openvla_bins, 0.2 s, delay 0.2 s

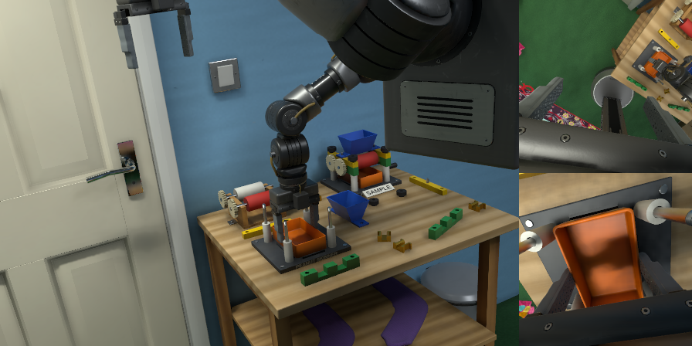R 94 143 1238, 12 93 34, 91 -24 35, 83. L -177 -211 909, 12 93 34, 71 -32 63, 110. Base. Camera 611, -12 -93 -34

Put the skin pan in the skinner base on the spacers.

128 128 128 128 128 128 223 128 128 128 128 128 128 255 128 128 128
